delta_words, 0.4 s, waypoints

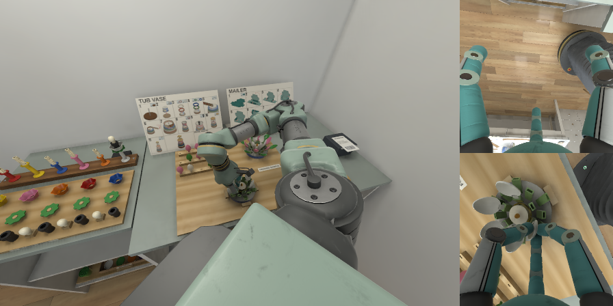R 20 522 336, 30 95 4, -70 25 -67, 4, tips 0 -13 146, 7 4 146, -8 4 145. L -620 271 -6, 0 100 0, 63 0 78, 142, tips 0 82 147, 71 -41 147, -71 -41 147. Base. Head -51 45. Camera 611, 0 70 71, 100 0 0

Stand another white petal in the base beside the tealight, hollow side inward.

R left 2 up 13 near 2 tipaway 0 open 9t500496500i504503500m496503500 L right 0 tipaway 0 B500500500
